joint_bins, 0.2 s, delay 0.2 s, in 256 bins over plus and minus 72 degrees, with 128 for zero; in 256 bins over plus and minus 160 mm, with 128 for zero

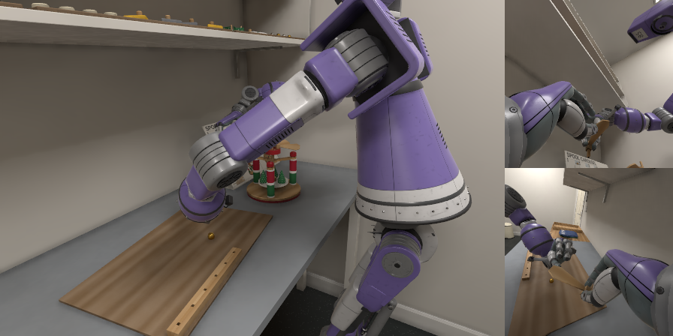R joints 76 35 -70 82 107 -54 -23, 489 -10 232, -25 34 -91, 50 85 18, 1, tips 15 35 124, 16 57 125, 7 45 62, -10 42 56. L joints 63 36 -102 65 48 89 46, 435 64 244, 8 -99 11, -29 -13 -95, 15, tips 15 -32 125, 24 -62 125, 6 -62 125, -10 -40 66. Torso joints 521. Base. Camera -139 780 501, 53 -78 -33, -84 -55 -4

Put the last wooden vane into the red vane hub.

129 130 128 131 127 128 130 0 128 128 128 128 128 128 128 128 128 128 128 128 129 132 127 134 128 124 126 59 128 133 127 128 124 128 128 124 128 128 128 128 128 128 128 128
